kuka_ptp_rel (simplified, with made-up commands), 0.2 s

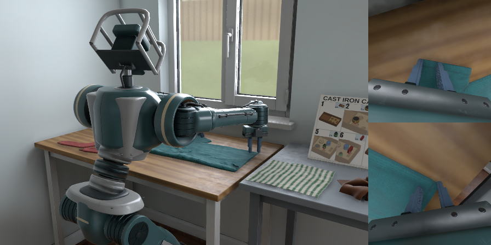R joints 87 29 -94 57 -89 84 -17, 603 -243 778, 0 -1 -100, 71 -70 1, 32. L joints 88 15 -98 47 94 -63 3, 676 112 783, 28 -17 -94, -49 -87 1, 29. Torso joints 257. Base. Camera -810 -861 1291, 78 57 -24, 59 -81 -1

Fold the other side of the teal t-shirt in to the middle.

R: GRIP(29.8)
